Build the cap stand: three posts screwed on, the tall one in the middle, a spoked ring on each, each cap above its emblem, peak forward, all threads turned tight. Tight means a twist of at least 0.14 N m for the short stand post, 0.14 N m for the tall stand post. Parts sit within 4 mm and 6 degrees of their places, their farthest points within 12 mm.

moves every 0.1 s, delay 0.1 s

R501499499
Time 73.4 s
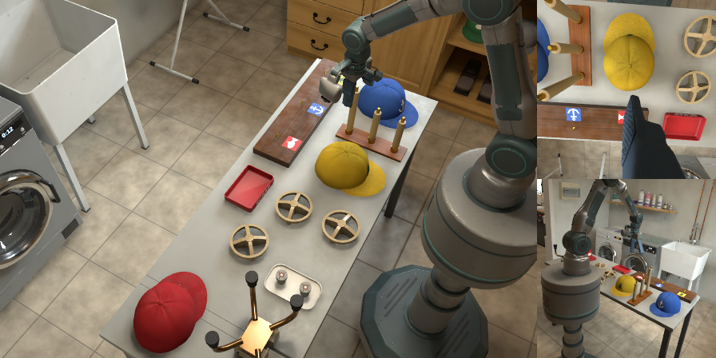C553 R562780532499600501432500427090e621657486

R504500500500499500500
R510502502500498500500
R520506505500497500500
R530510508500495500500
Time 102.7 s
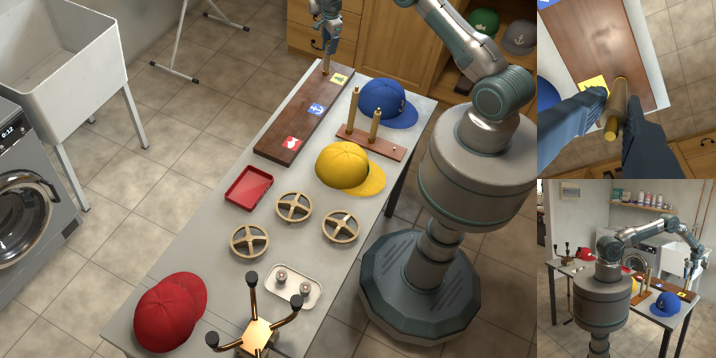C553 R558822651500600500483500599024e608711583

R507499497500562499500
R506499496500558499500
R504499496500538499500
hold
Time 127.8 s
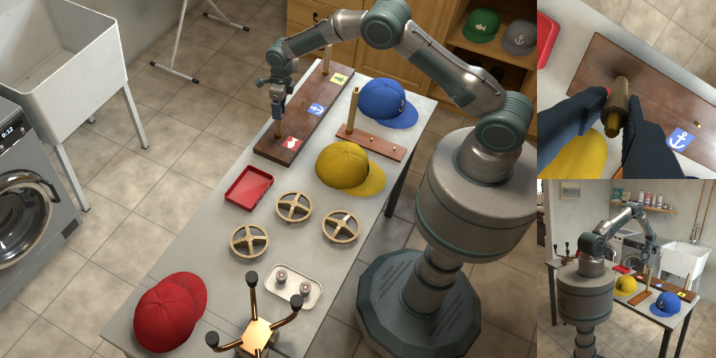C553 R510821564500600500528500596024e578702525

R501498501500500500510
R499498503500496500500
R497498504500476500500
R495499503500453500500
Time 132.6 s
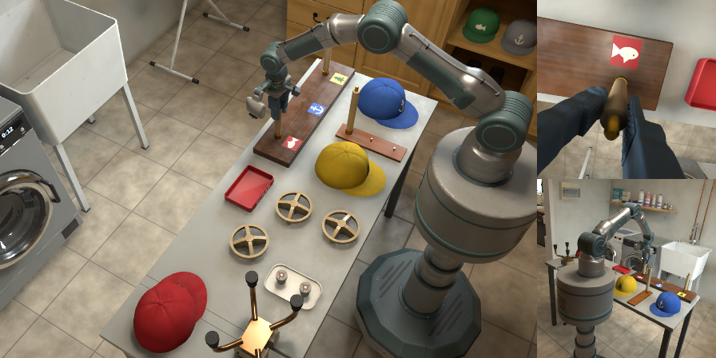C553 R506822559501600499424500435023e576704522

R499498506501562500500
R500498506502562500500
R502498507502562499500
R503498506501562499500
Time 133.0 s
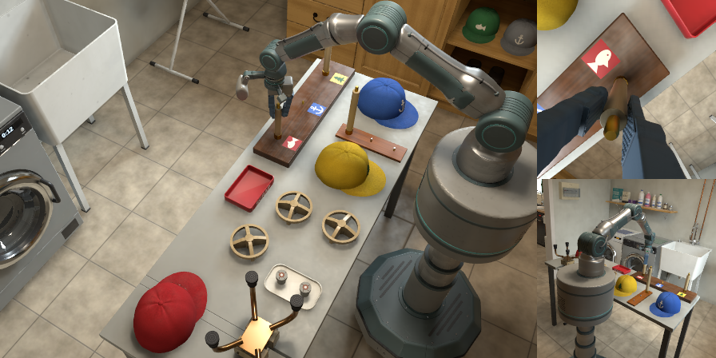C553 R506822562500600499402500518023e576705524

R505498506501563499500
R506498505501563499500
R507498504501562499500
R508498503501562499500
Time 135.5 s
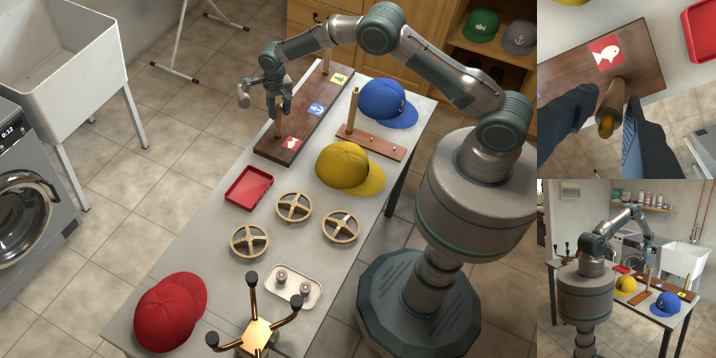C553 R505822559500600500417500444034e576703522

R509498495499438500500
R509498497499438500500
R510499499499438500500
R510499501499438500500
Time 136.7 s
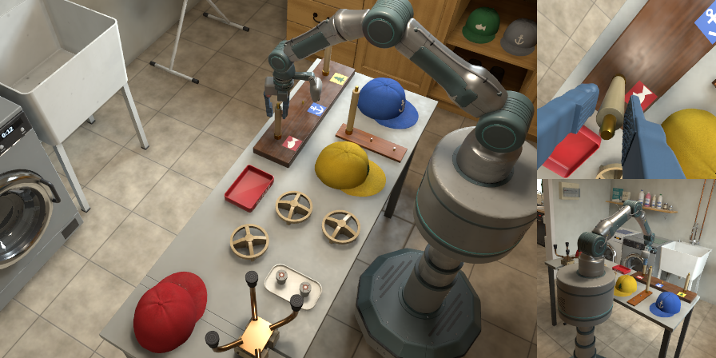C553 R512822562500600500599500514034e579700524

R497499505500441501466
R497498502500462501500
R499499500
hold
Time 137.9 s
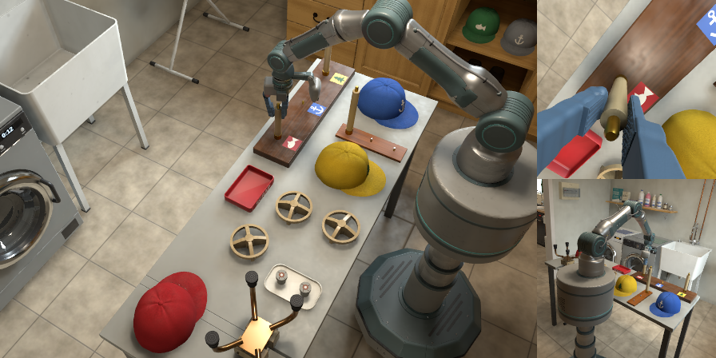C553 R511822561500600501595500470023e578700523

R498498495500562499500
R496498496500562500500
R496498497500562500500
R495498498500563500500
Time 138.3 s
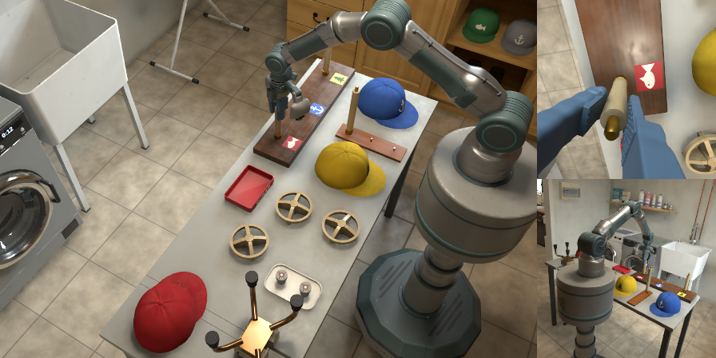C553 R510822559501600501536500407023e577701521

R495498500500563500500
R495498501500562501500
R496498503500562501500
R497498504501562501500
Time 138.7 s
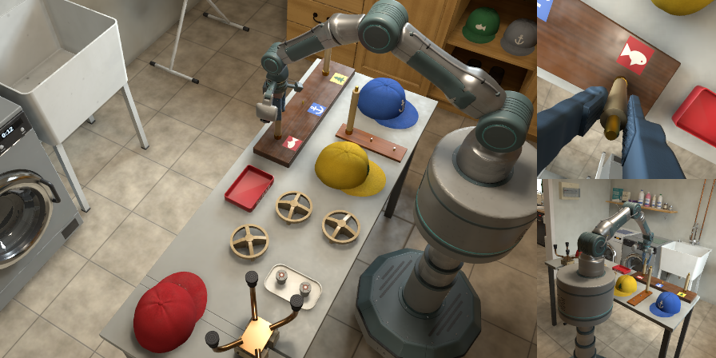C553 R507822559501600500450500413023e576703522

R497498505501563500500
R499498506501563500500
R500498506501562500500
R502498506502562499500
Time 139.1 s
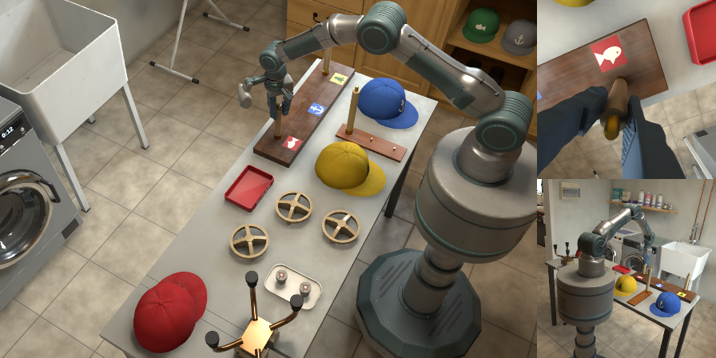C553 R506822561500600499401500485023e576705523

R503498506502562499500
R504498506501562499500
R506498505501562499500
R507498504501563499500
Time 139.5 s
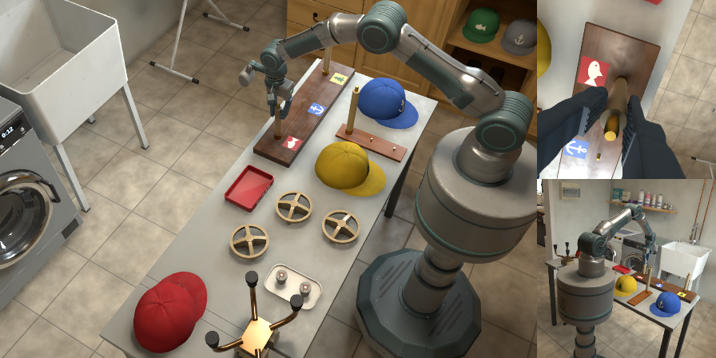C553 R506822563499600499426500567023e576705524

R507498503501563499500
R508498501501562499500
R508498500500558499500
R506498499500538499500
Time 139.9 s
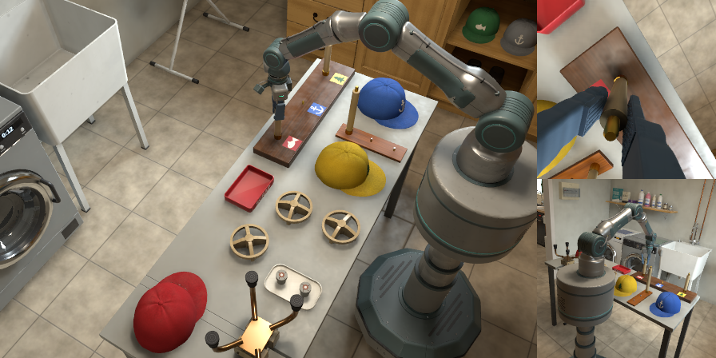C553 R509822564499600500506500600023e577703525

R503498499500515499500
hold
hold
R502498501500500500510
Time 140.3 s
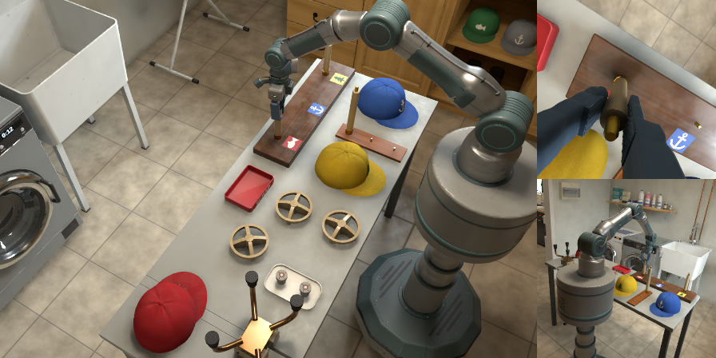C553 R509822564500600500529500596023e577703525

R501498502500496500500
R499498503500476500500
R496499502500454500500
R494499500500442500500
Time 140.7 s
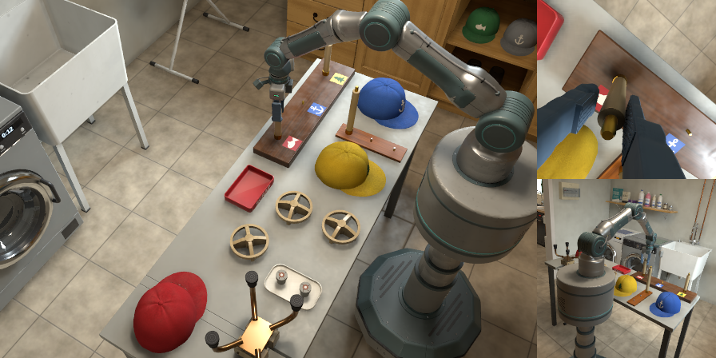C553 R508822565500600500497500600033e577704525

R494499498499440500500
R494499496499439501500
R495499494499439501500
R497498493500440501500
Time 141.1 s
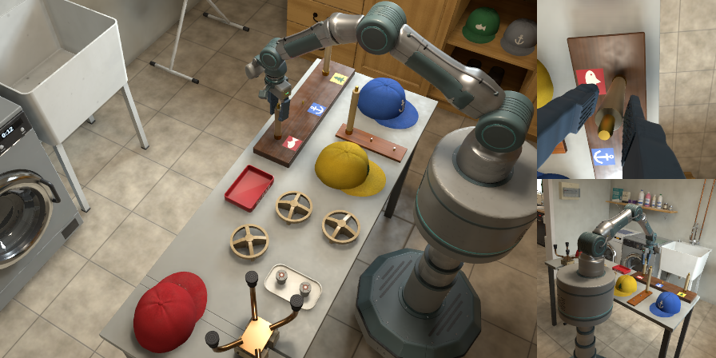C553 R505822564500600500421500562033e576706524

R499498492500440501500
R500498492499440501500
R501498492499440500500
R504499492499440500500
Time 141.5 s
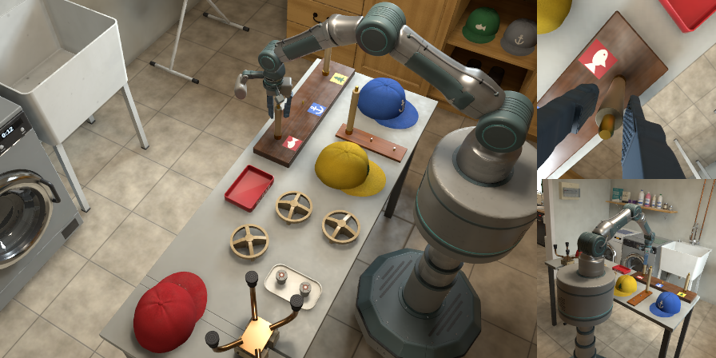C553 R505822561500600500402500481033e575705523

R506499492499440501500
R507498494499440501500
R508498496499439500500
R508498498500439500500
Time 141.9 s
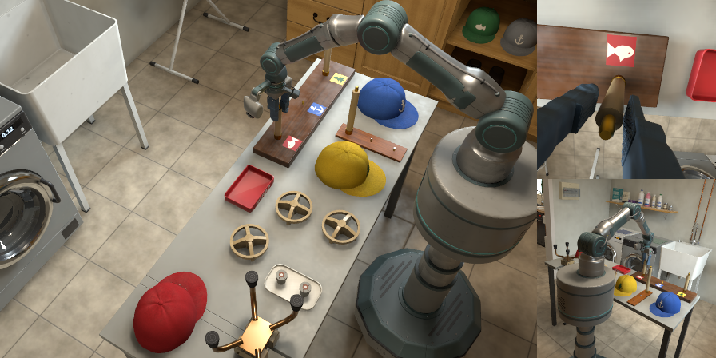C553 R507822558500600500451500413033e576703521

R509499500499444500466
R507498501499464500500
R504499502500486500500
R501499501500498500500
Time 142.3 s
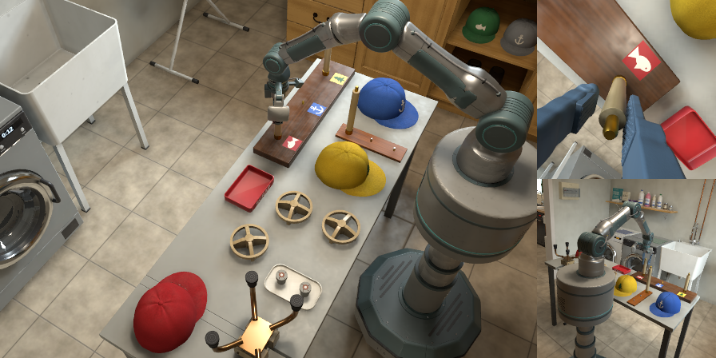C553 R509822558500600500503500400024e577701522

R501499500500504500500
R499499500500523500500
R497499501500543500500
R496499502500554500500
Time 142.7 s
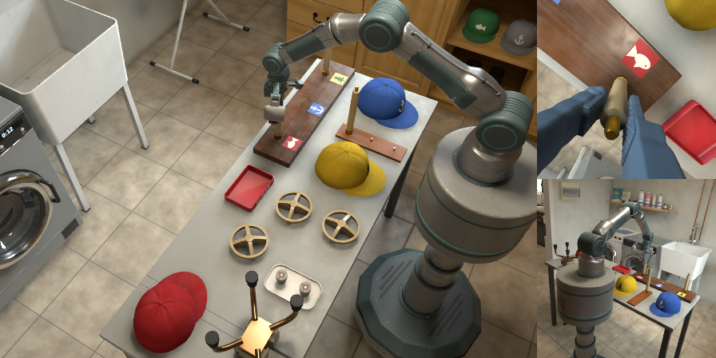C553 R508822559501600500473500404024e576702522

R496499503500556500500
R497499504501556500500
R498499504501556500500
R499499505501556500500
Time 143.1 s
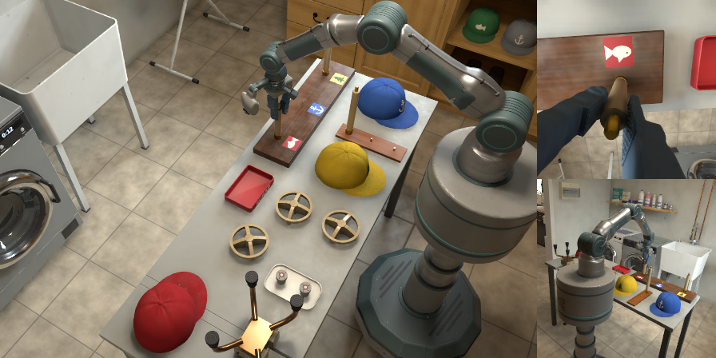C553 R506822560500600499412500453023e575704523

R500499506501556500500
R501499506501556500500
R502499506501557500500
R504499505501557499500
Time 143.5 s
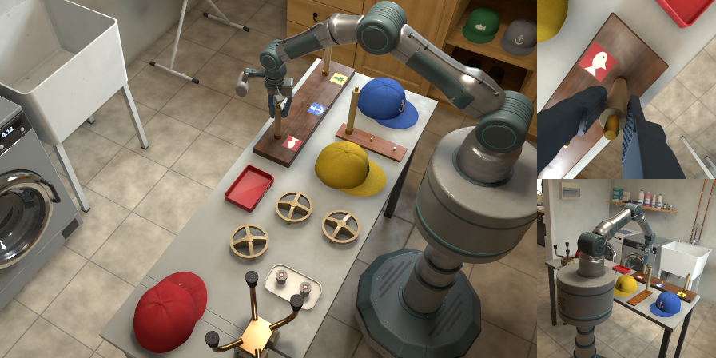C553 R506822562499600499405499530025e576705524

R505499505501557498500
R506499504501556498500
R506499503501553499500
R505498502500534499500
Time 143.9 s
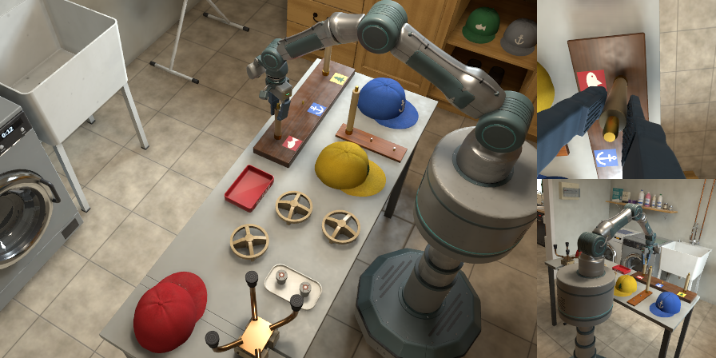C553 R507822564499600500454499589025e576704524

R503498500500514499500
hold
R502498500
hold
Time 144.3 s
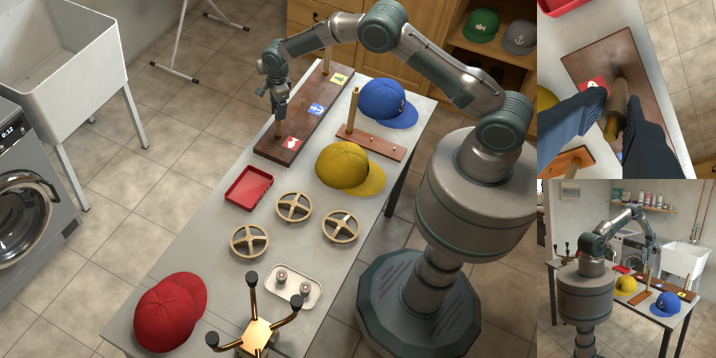C553 R507822564500600500465500594024e576704524

hold
R503498500500517500500
R505498500500534500500
R506498500500543500500
R506498499500540500500
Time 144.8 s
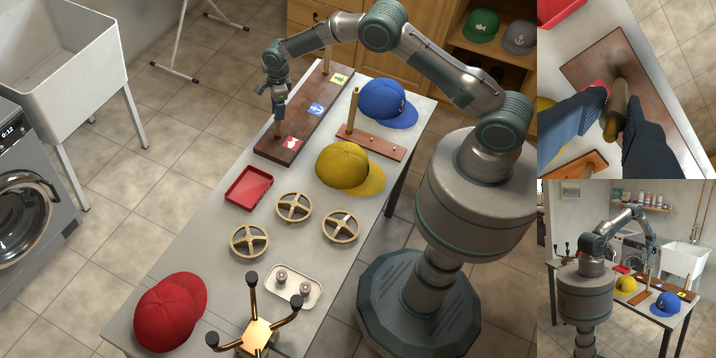C553 R508822565500600501495499600024e577704524

R505498499500526500500
hold
hold
R501498500500501500500
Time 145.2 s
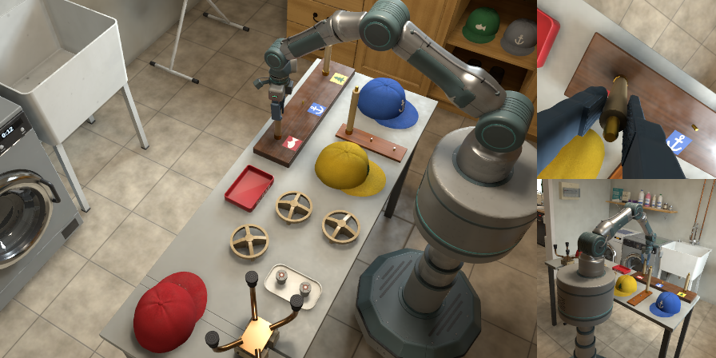C553 R509822564500600501525500597024e577703525

hold
hold
R501498500500500500514
hold
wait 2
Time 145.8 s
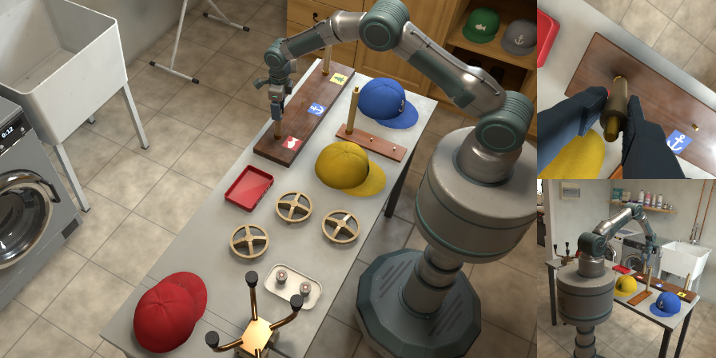C553 R509822564500600500525500597034e577703525

hold
hold
R502497500
R502494501
R502486502
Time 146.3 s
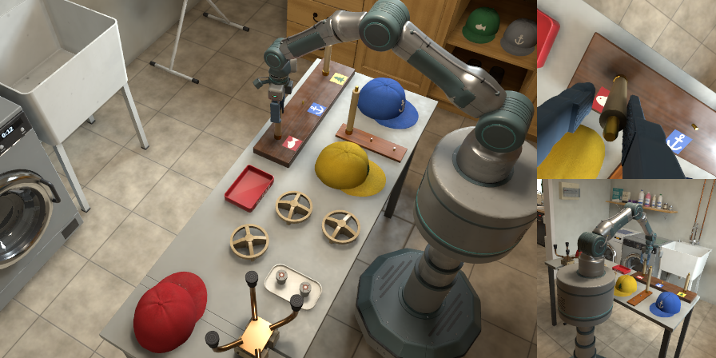C553 R509821565500600500525500597038e577703525

R502477503
R505467502500498500500
R509461502500494500506
R519462502499484500500
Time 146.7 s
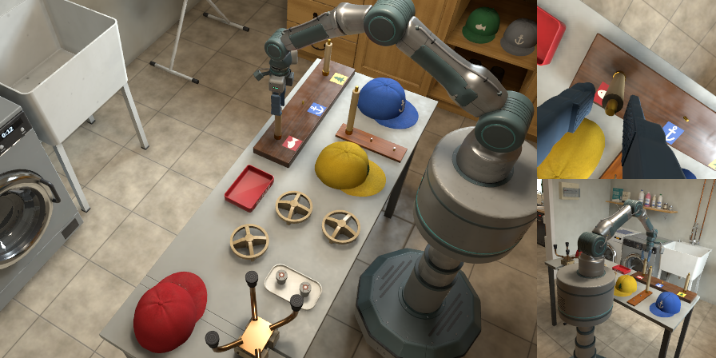C553 R511810566500600501522499598038e581696523

R529467503499474500500
R540475504499464500500
R548480505500457500500
R552483505499453500500
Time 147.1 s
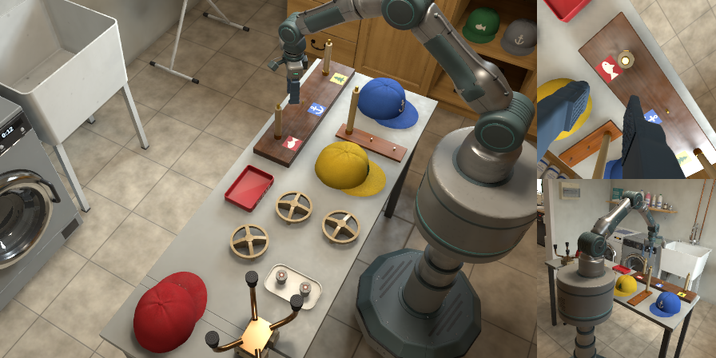C553 R526799567500600500474500597044e592682522

R552483506499452500500
R552483506499452500500
R552484505500452500500
R552484505500452500500
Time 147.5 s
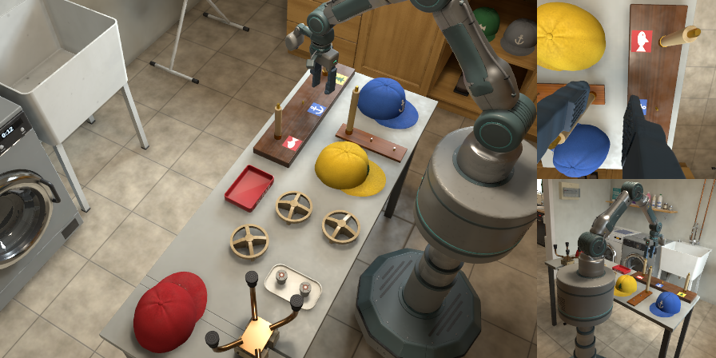C553 R547793569499600500419499558044e605670521

R551484505499452499500
R547484505499456499500
R542486504499461500500
R531490503500471500500
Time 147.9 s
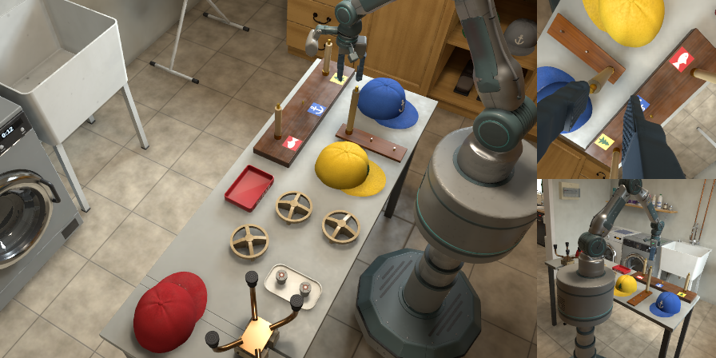C553 R566787571499600500400499499044e618662519

R521493501500481499500
R510497500500490499500
hold
hold
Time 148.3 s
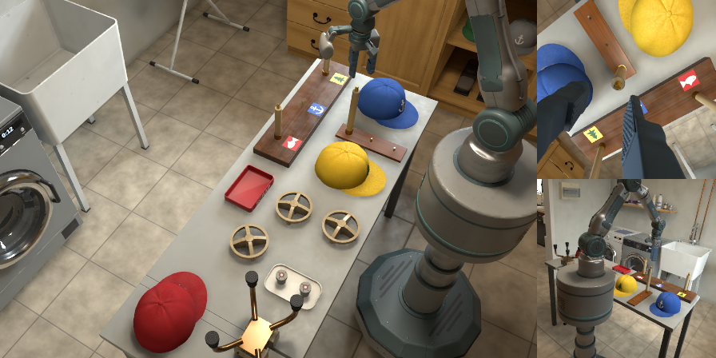C553 R572785572500600500402500481044e621660518

hold
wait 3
R500499498
hold
hold
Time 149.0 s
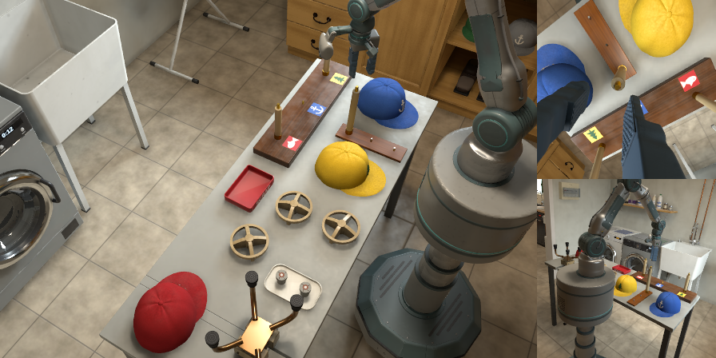C553 R571785572500600500402500481044e621660518

hold
R500503500
R500508500
R500515500
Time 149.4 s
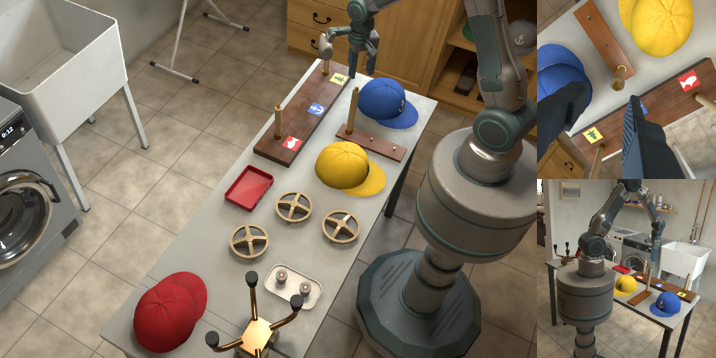C553 R571787572500600500402500481044e620661519

R501518499
R501516499
R501511499
R501505499
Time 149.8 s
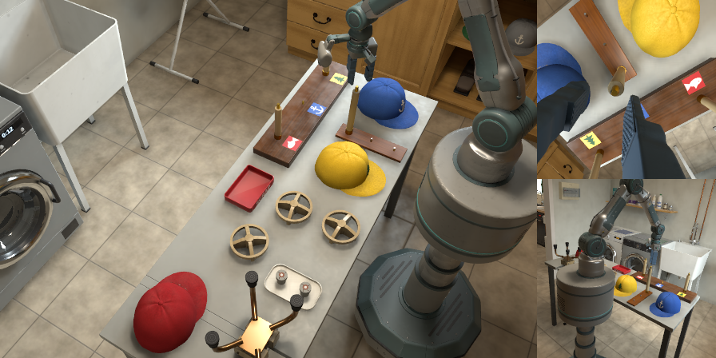C553 R571794572500600499402500481044e617663522

hold
hold
R500503500
R500509499501500500500
R501519499
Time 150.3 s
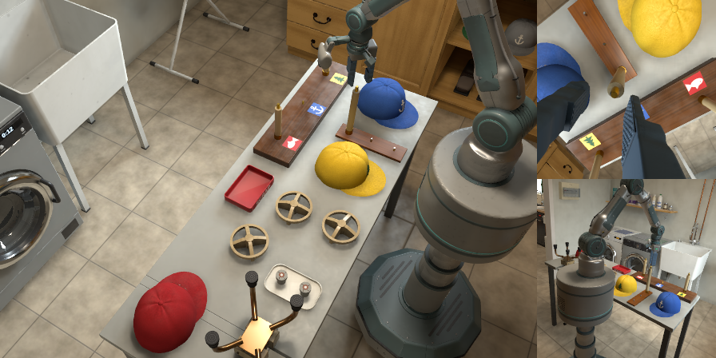C553 R571796572500600500402500481044e616664523

R501527499
R501534499
R501537499
R502534499
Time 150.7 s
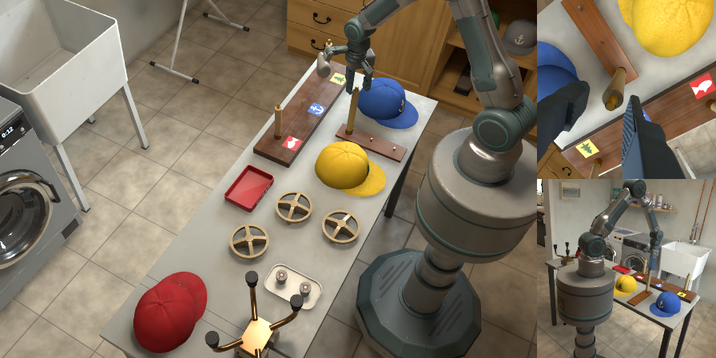C553 R571808572500600500402500481044e611671529

R503527499
R503517499
R503508499
R502502500
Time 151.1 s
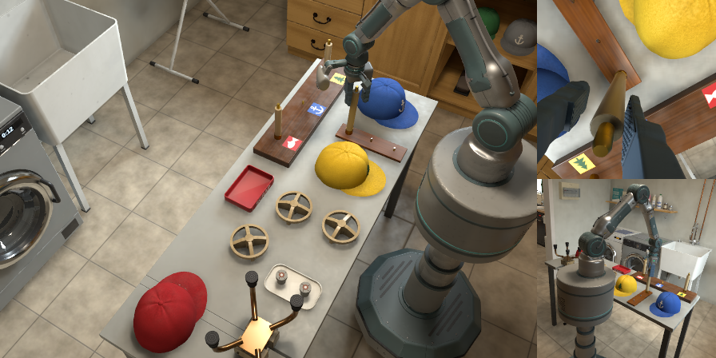C553 R572818572500600500402500481044e608675532

hold
hold
R500499499500500501460
R500499499500500501460
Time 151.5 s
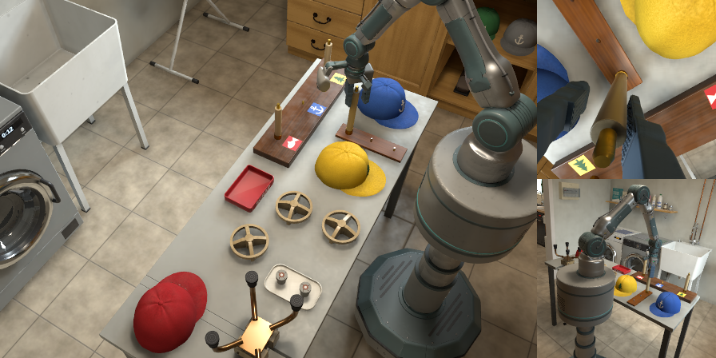C553 R572819572500600500402500481044e608675532

R501498499500500500460
R501498499500500500475
hold
hold
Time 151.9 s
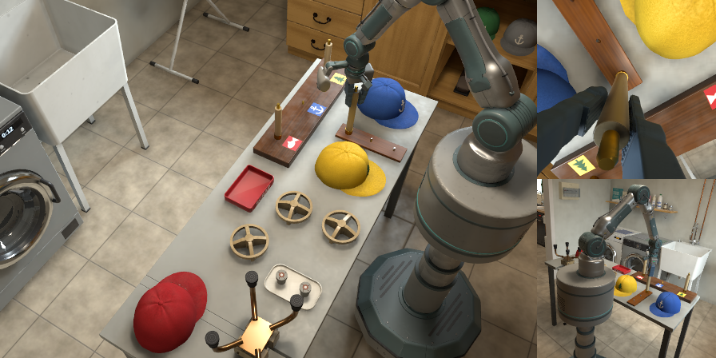C553 R572819572500600500402500481024e608675532

R500495499
R500489499
R500479499
R500470500501498500500
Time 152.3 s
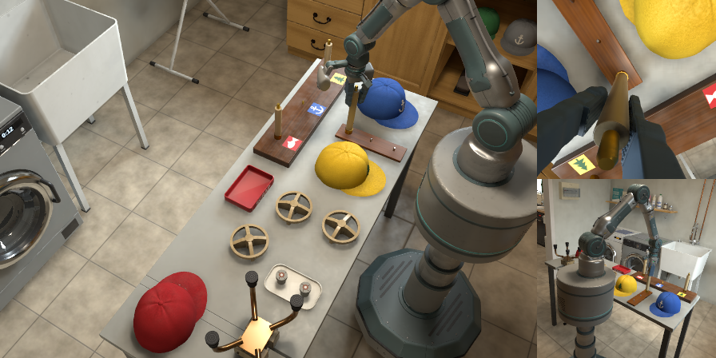C553 R572816572500600500402500481024e609673531

R497465502500492500500
R494466505500483500500
R489475510500470500500
R485485514500458500500
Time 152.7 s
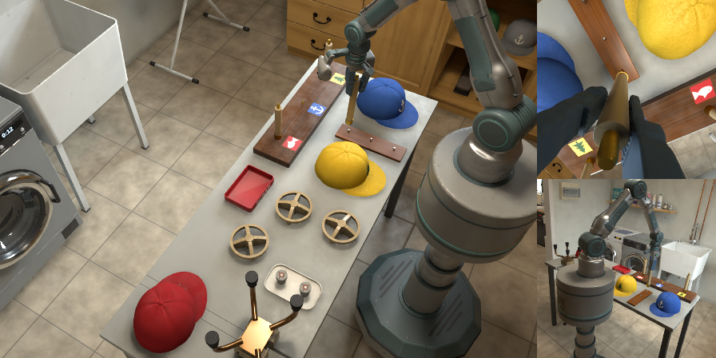C553 R570803574500600501406500465024e613668526

R482493516499450500500
R480497518499446500500
R480498518500444501500
R480498518500443501500
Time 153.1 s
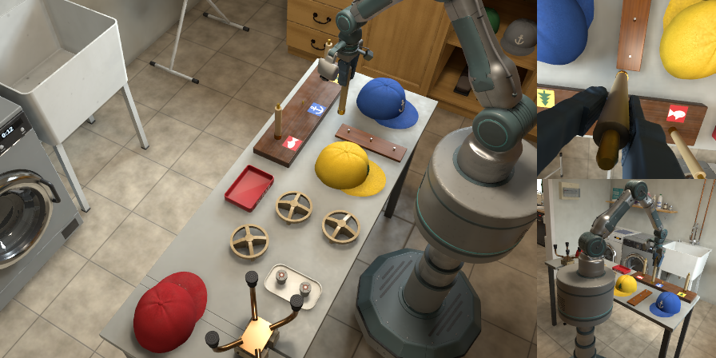C553 R562801581500600500453500412024e610672530

R481498517500443501500
R481498518500444500500
R480498518500444501500
R480498518500444501500
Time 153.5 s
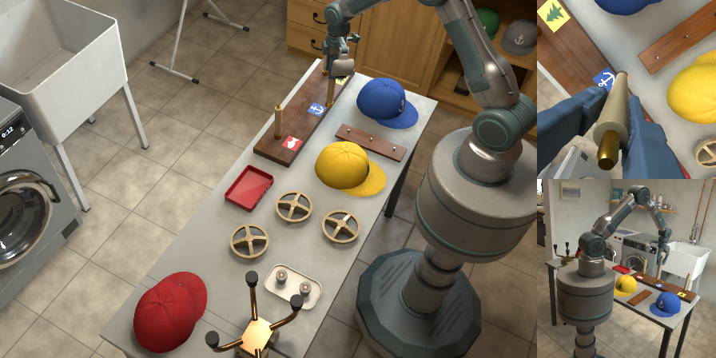C553 R554800589500600499532499405024e605679534

R480498518501443501500
R480497518501443501500
R480497518500443501500
R480498518500444501500
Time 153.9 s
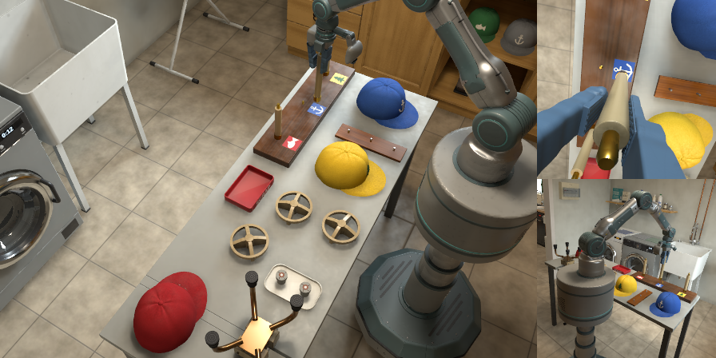C553 R546800597500600499591500458024e601687539

R481501517500446501500
R483504516501450501500
R486510512501460501500
R490515508501471501500
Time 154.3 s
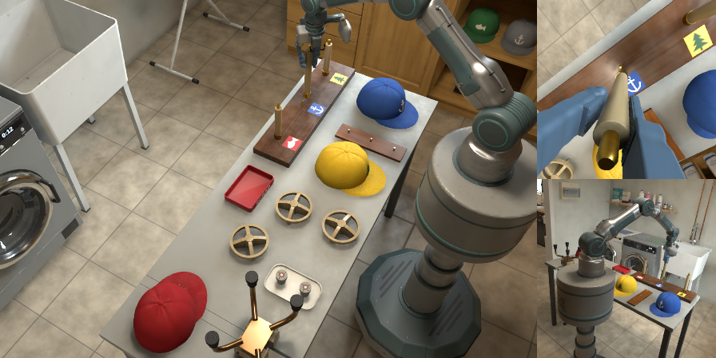C553 R538801604501600499595500531024e596696543

R495517504500484501500
R499514502500493501500
R501507500
hold
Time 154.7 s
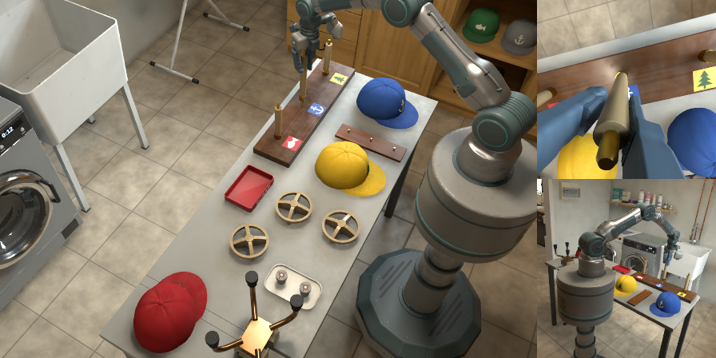C553 R536808606500600499587500550024e594701544

hold
hold
R501499499
R502499499
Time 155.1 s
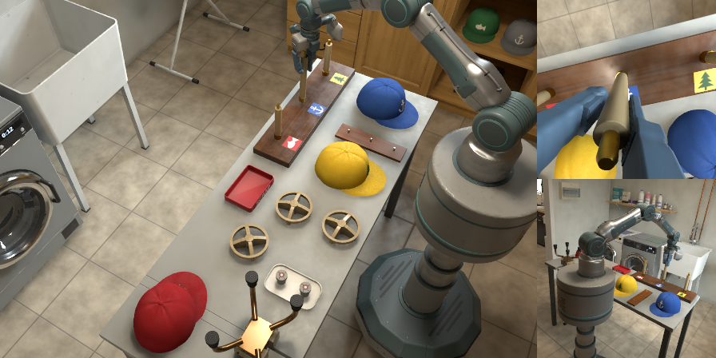C553 R536808606500600500587500550024e594701544

R503500499
R504501499
R503503499
R501504499
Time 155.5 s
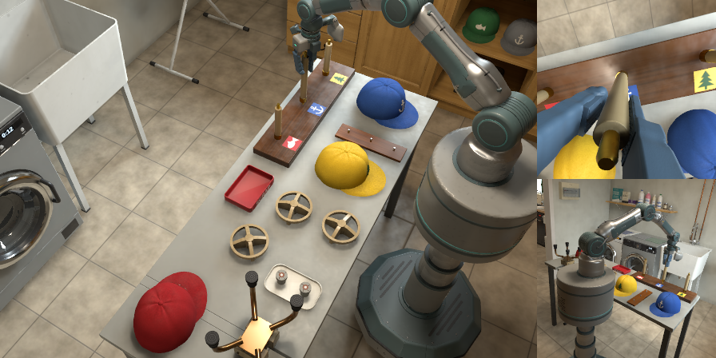C553 R537810606500600499587500550024e595701545

R500505499
R500504499
R501504498
R501504498
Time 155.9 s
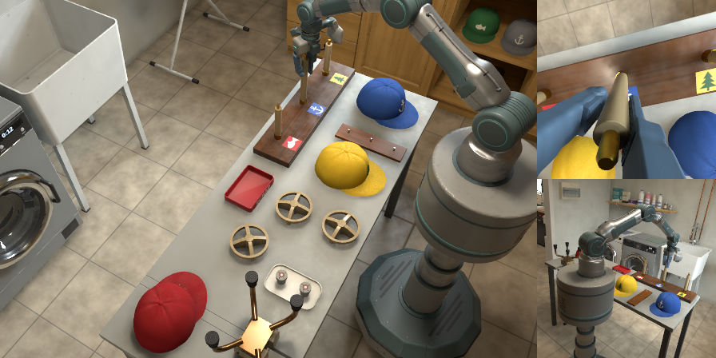C553 R537812606500600499587500550024e594702545

R501505499
R501498499
R500498500
hold
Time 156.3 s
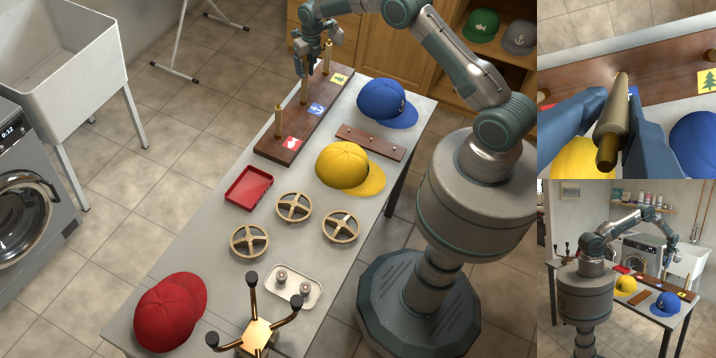C553 R537813606500600500587500550024e594702545

hold
hold
hold
R500498497500525499500
R500498494500550499500
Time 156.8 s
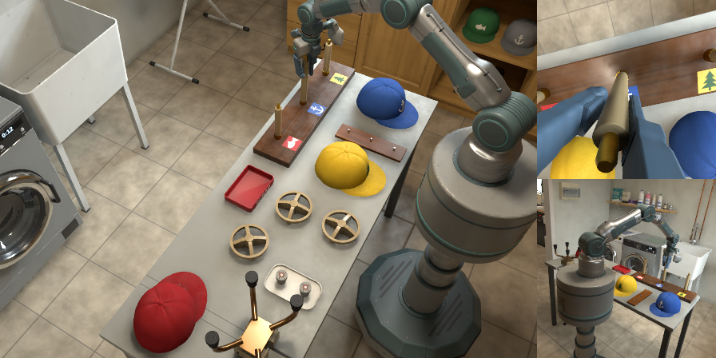C553 R537813605500600499592500540023e594702545

R499498493500562499500
R497498493500563499500
R496498494500563499500
R495498495500563499500
